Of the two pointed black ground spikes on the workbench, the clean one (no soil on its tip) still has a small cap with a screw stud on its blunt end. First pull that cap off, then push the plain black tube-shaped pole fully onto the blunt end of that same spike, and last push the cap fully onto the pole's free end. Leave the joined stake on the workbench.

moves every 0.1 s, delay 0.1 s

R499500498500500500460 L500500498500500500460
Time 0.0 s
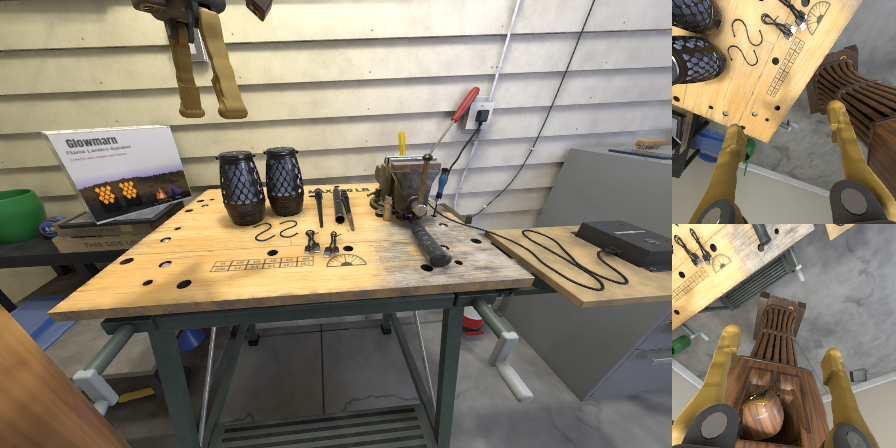C528 R541485282500600500577500436100e583429218 L463505326500600498577499436100e479406264

R500500502501499501460 L501500504501499500460
R501501506501497503460 L505502512502497500460
R504503514503494508462 L513505526505493500460
R506505522504491512500 L521508541508490500477
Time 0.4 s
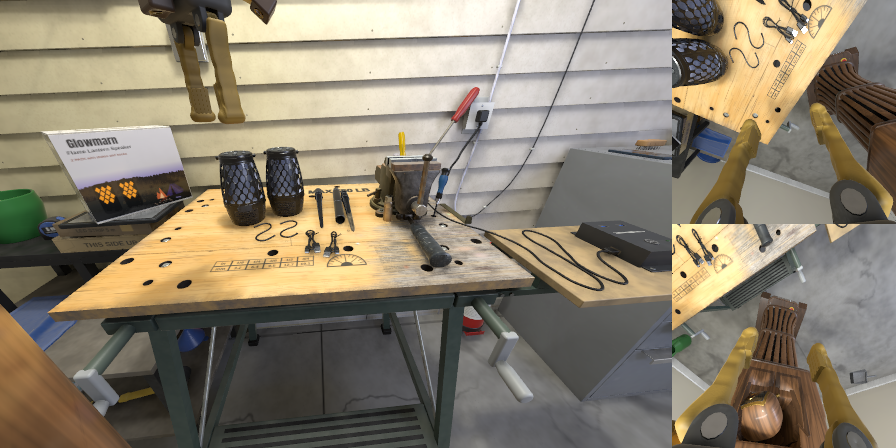C528 R542485284497600501578503438045e584431219 L465506330499600500578501438043e481407267

R508507528505489515500 L527510552510487500500
R507508529506487517500 L530512557511486500500
R505509529506487517500 L531512559511485500500e524532541
R502509527507487517500 L531512560512485500500e525535541
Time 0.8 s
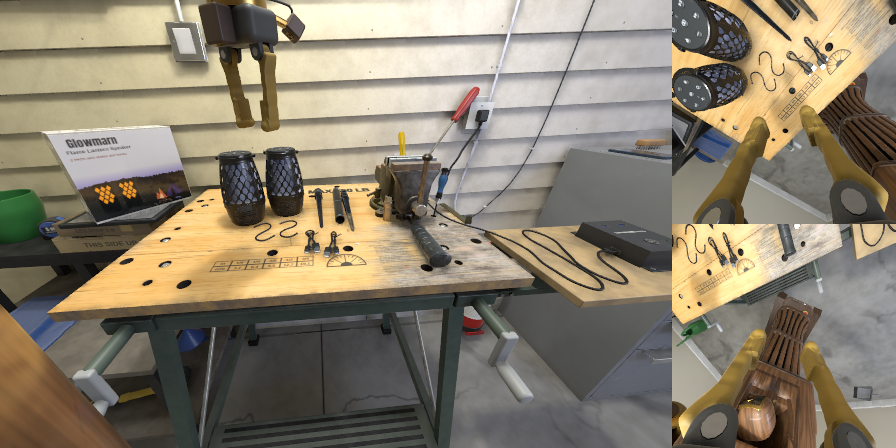C528 R545488294478598505584521450045e589440222 L475510348498599511587507451040e487414276

R500510524507487517500 L532512560512485499500e526540540
R497511522507487517500 L531512560512485499500
R495512519506487517500 L531512560512485499500
R492513517506487517500 L530512559512485500500
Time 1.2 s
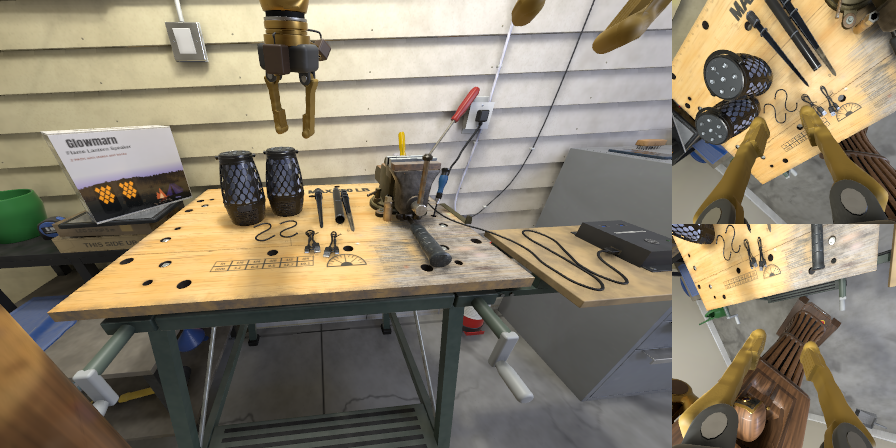C528 R545491302459591507584541465045e592451226 L486514368495597523594512468040e494424286

R488513514506487518500 L527517559513484500500
R485515512506487518500 L522524557513484500500
R482516509506487517500 L514533554513484500500
R480516507506487517500 L506541550513484499500
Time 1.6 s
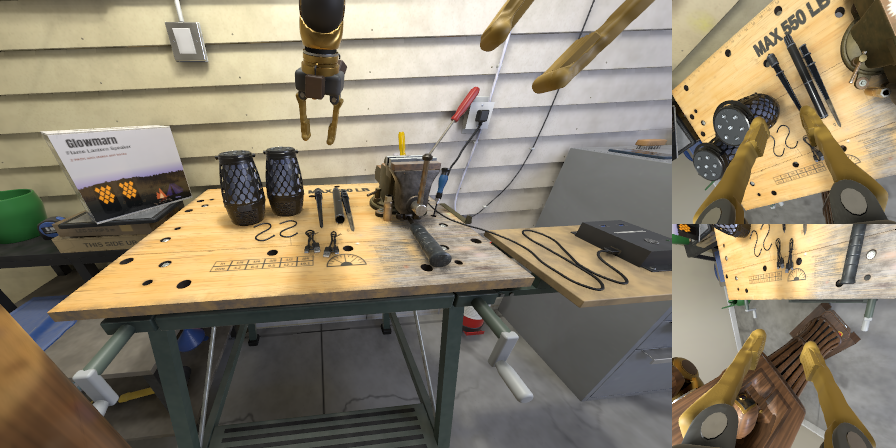C528 R541496307440580505578560481045e592462230 L494522388489593534598516488040e500440296

R477517504506487517500 L497548545513484499500
R475517501506487517500 L492552540512485499500
R476516499506488515500 L490552535510488500500
R480513498505491512500 L489550530
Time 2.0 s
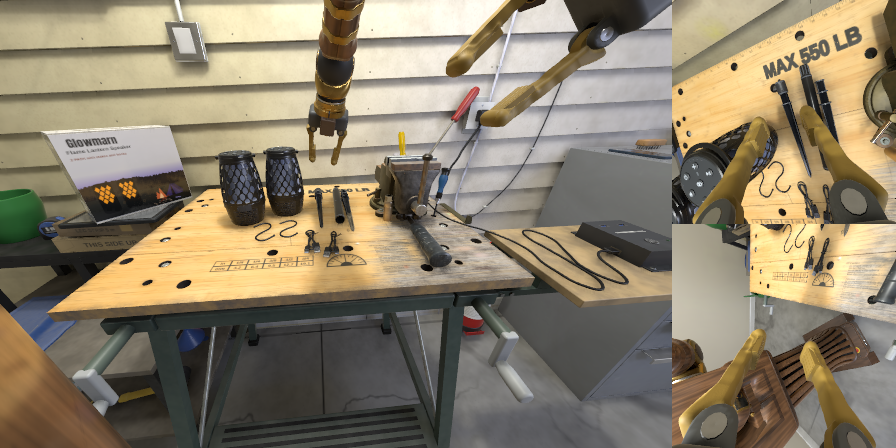C528 R532503308424565499565576499045e591473233 L493540404482588544598516509040e500459306

R486508498503494507500 L489542523
L490532516
L492519508
R498500497500500500500
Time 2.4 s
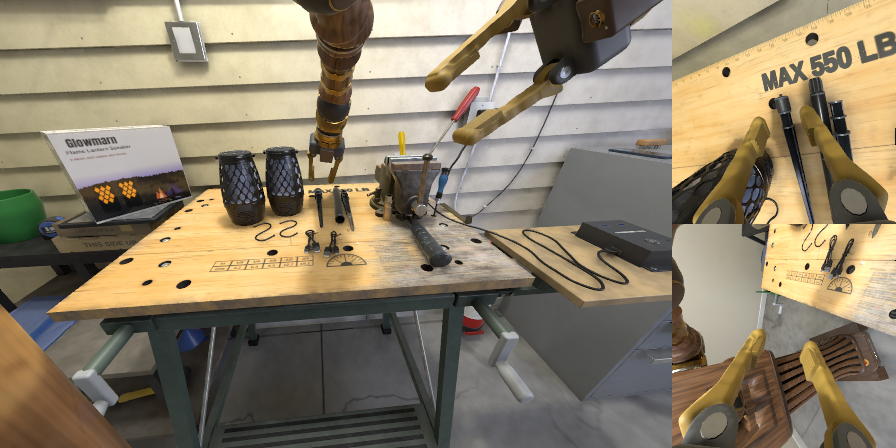C528 R530504309421562497562579502045e590477235 L491551410481587545598516510040e496472313

hold
L498499497
hold
hold
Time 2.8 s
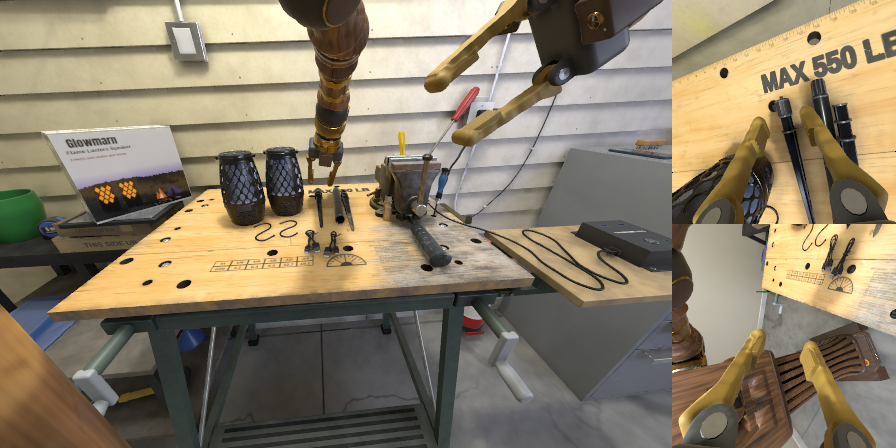C528 R530504308421562497562579502045e590478235 L491552411481587545598516510040e496472313

hold
hold
R498499497 L497497497
R498498496
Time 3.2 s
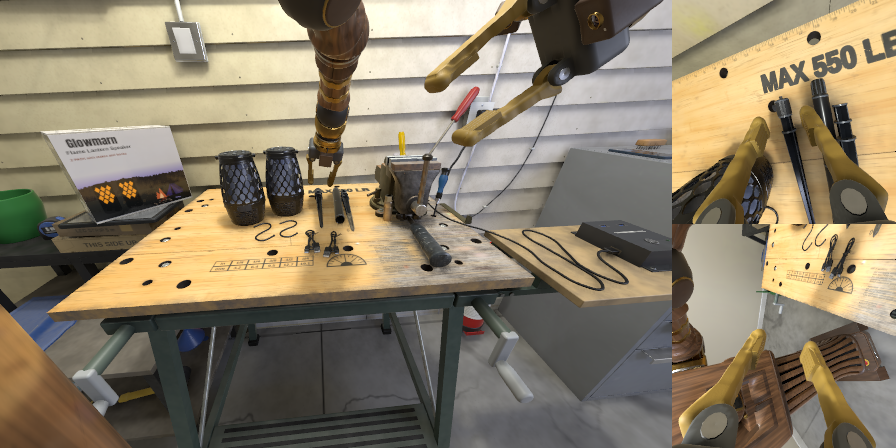C528 R530504308421562497562579502045e590478235 L490552411481587545598516510040e496472313

hold
hold
hold
R499500498
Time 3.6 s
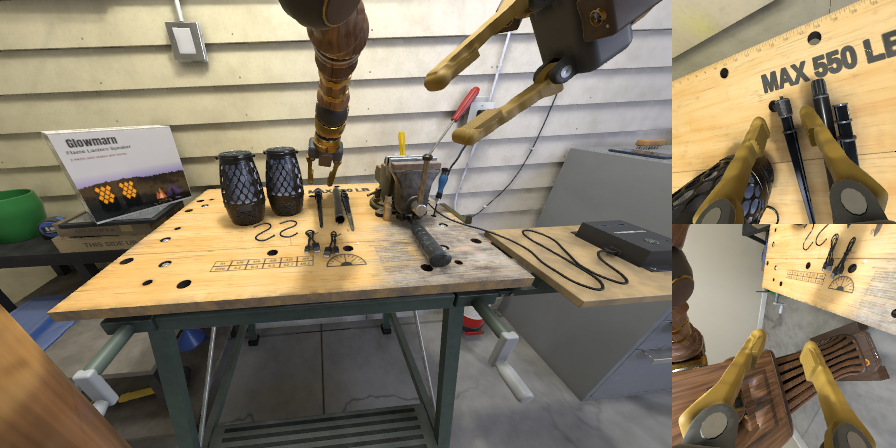C528 R530504308421562497562579502045e590477234 L490552411481587545598516510040e496472313

L496502498
L495507500499500499500
L493515503
L492519505499499499500
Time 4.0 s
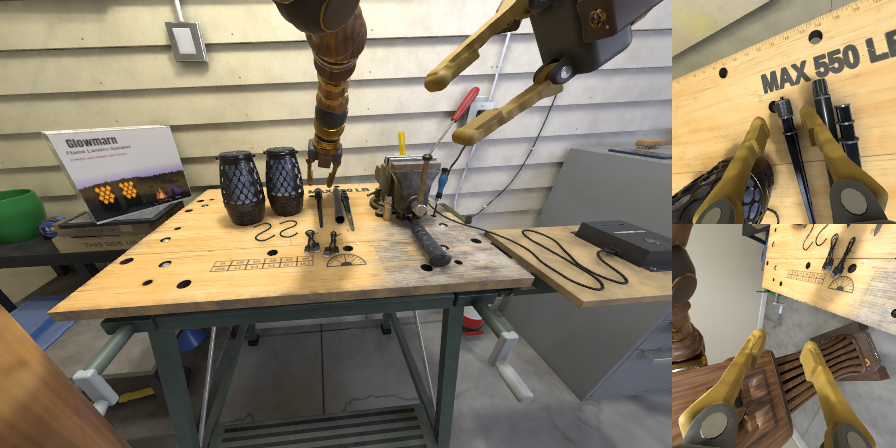C528 R530504308421562497562579502045e590478234 L490554412482588544598516510040e494474315

L492519505
L493516503
L494512501
L495507498
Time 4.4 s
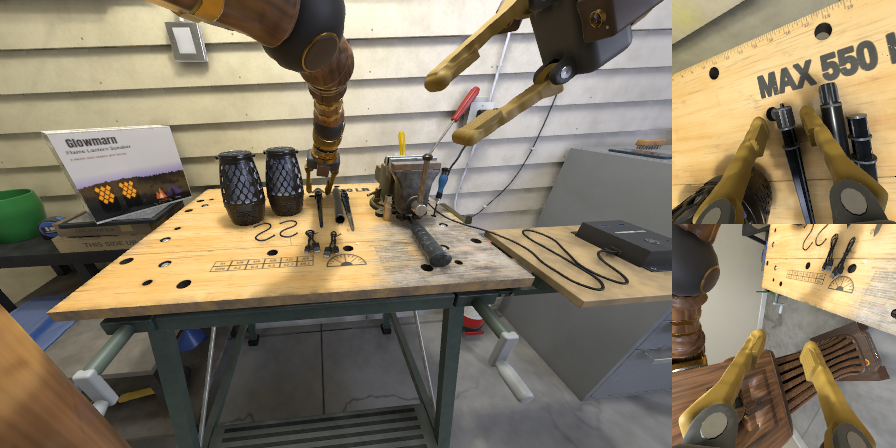C528 R530504308421562497562579502045e590478234 L488561415481588544598516511040e489482318

L496502497
hold
hold
L497497494500500500460
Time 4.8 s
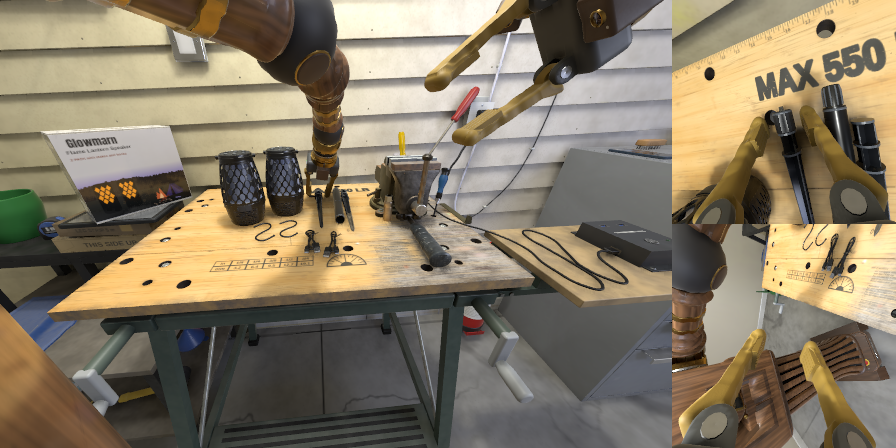C528 R530504308421562497562579502045e590478234 L488562415481588544598516511040e488484319

hold
hold
L497497494500500499500
hold
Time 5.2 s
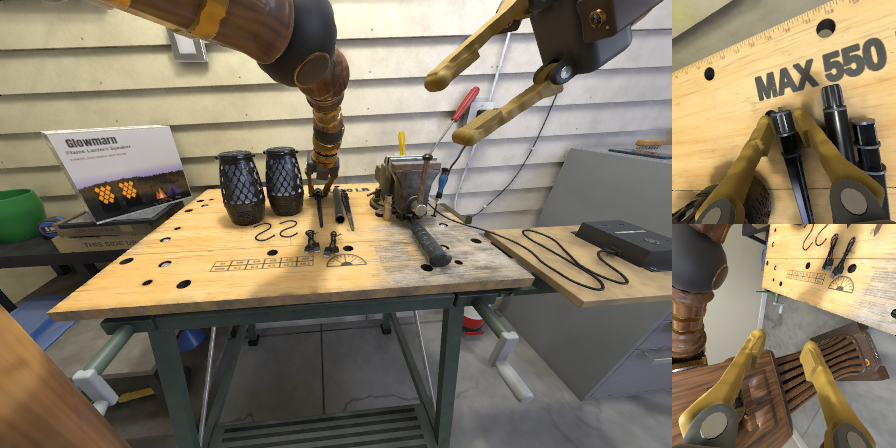C528 R530504308421562497562579502045e590478234 L488562415481588543598516511023e488484319

hold
hold
hold
L499489492
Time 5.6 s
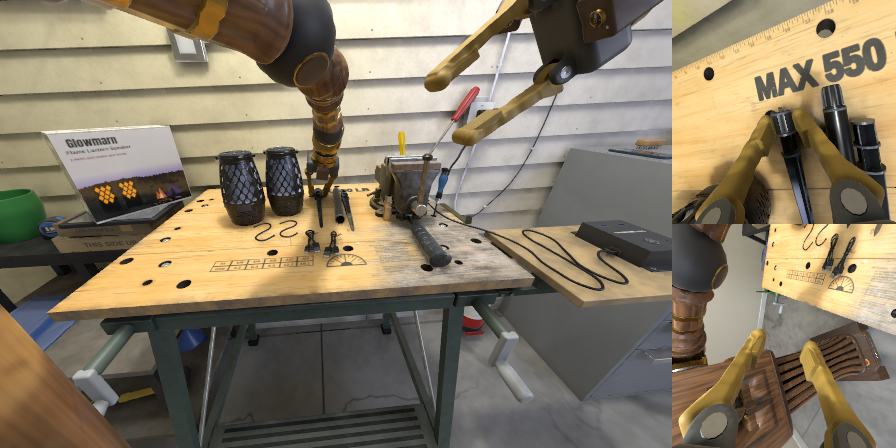C528 R530504308421562497562579502045e590478234 L488562415481588543598516511023e488484319

L501480488e503500497
L505465480e517484489
L507453473501500499500
L509445468500500497500
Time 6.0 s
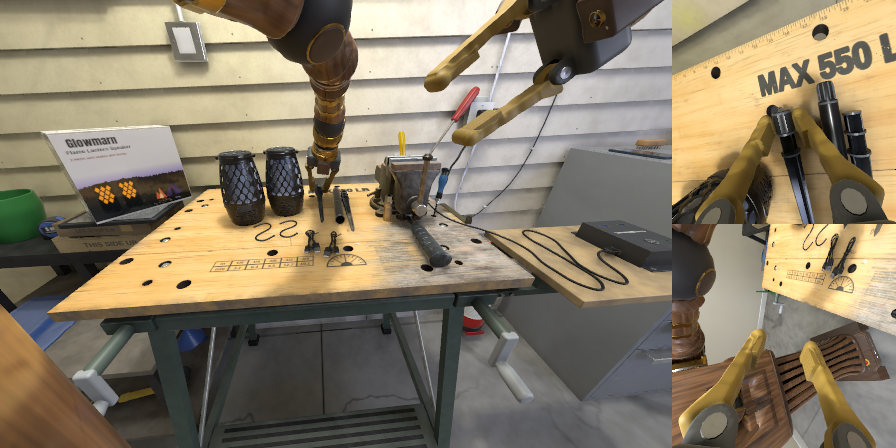C528 R530505308421562497562579502045e590478234 L490552410482588544598515511023e495475314

L509442465500501494500
L509443464499501491500
L509444462500502489500
L510446459499502488500
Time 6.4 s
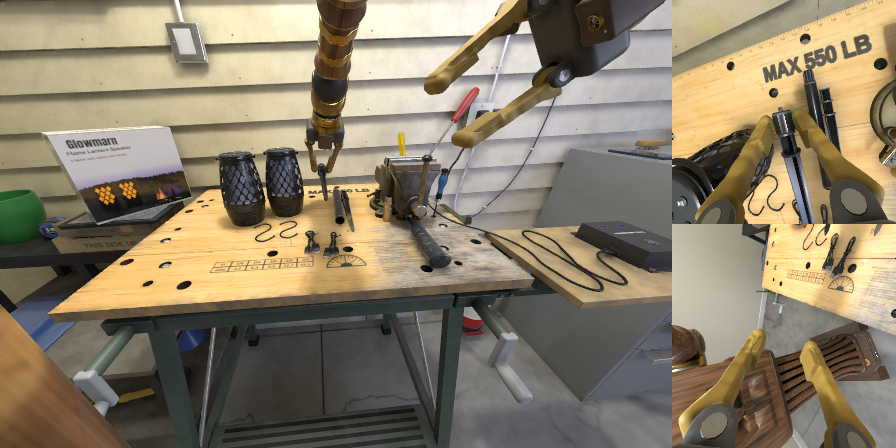C528 R530505308421562497562579502045e590478234 L494534398491589545599506509023e500453304

L511450456499502488500e499456472
L513456451499501488500
L515464446499501488500
L517474441499501487500e488460470
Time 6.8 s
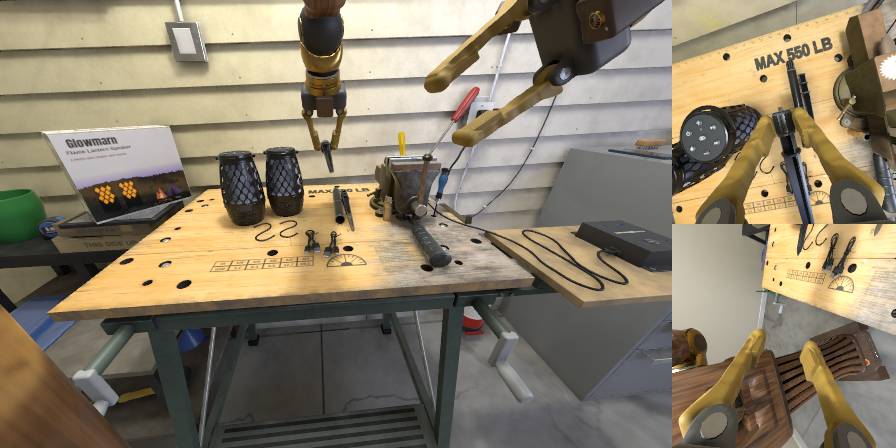C528 R530504308421562497562579502045e590478234 L498519382504589545599492507023e498433291

L518482438499502487500e482462473
L519490436499502487500e479466477
L519494435499502488500e478472480
L519497434499502488500
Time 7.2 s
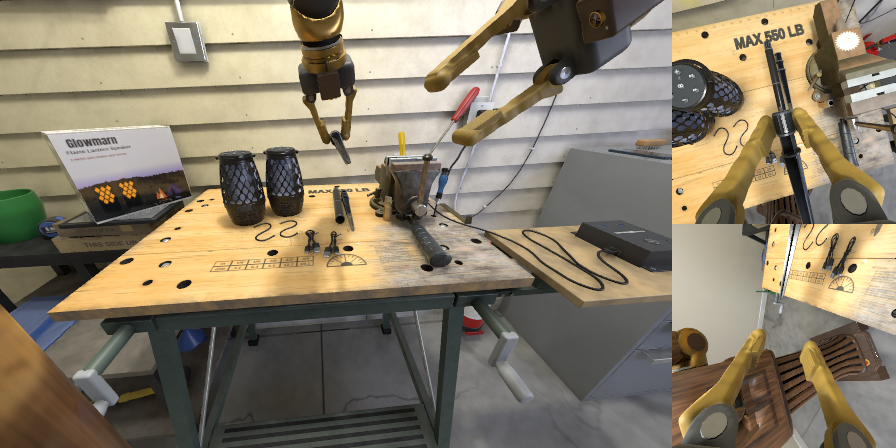C528 R530504308421562497562579502045e590478234 L504516364515588544598480506023e488416280

L518498434499501488500
L517500434499501488500
L518500434499502489500
L519499435499502489500
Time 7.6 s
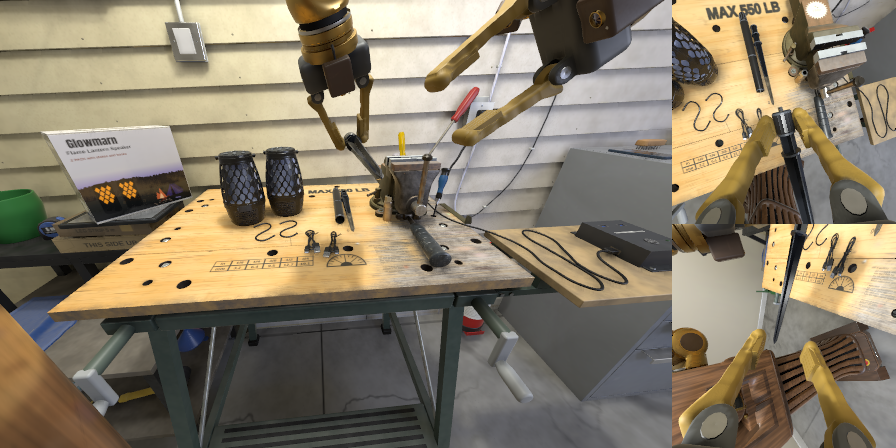C528 R530504308421562497562579502045e590478234 L511515343527586544595468504022e464406281

L519497438499502489500e453512540
L516497448500502490500e475514532
L512497461500501492500e492512523
L506499477e505509515
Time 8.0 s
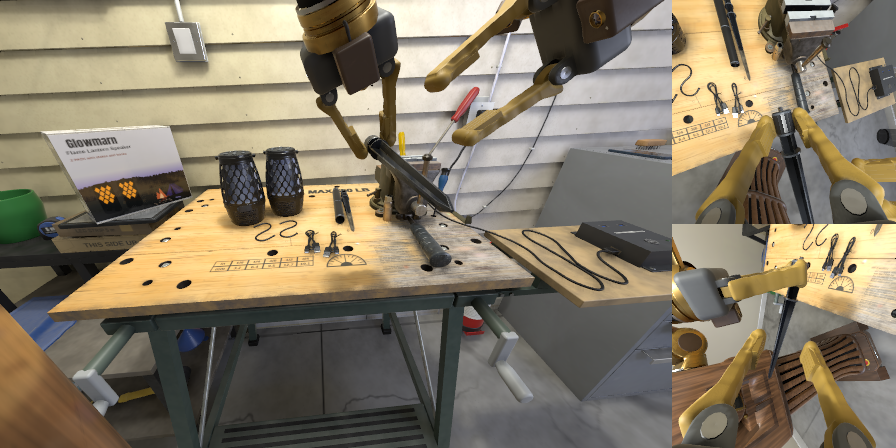C528 R530504308421562497562579502045e590478234 L517514325537582543591458502022e448408290

hold
hold
hold
L499499498
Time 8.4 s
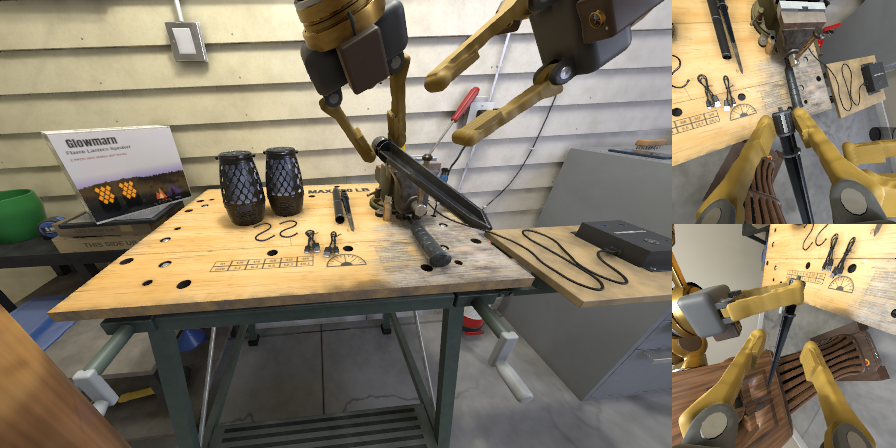C528 R530504308421562497562579502045e590478234 L518514323539581543590456502022e447409291

hold
hold
hold
R494503498500500500489
